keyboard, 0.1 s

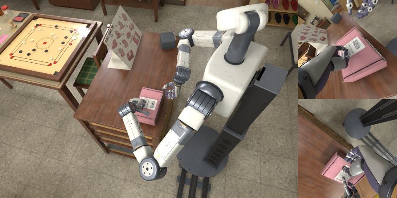R 40 1003 699, -76 61 21, 59 79 -16, 21, tips 15 29 124, 21 65 125, 4 66 125, -12 65 121, -27 67 109. L -126 1068 598, 1 100 4, -27 4 -96, 0, tips 33 -78 95, 29 -111 121, 5 -40 64, -10 -37 59, -22 -38 54. Base. Camera 1965, -5 84 54, 100 7 0

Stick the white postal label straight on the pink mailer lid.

R> d3 r8 w20 x1
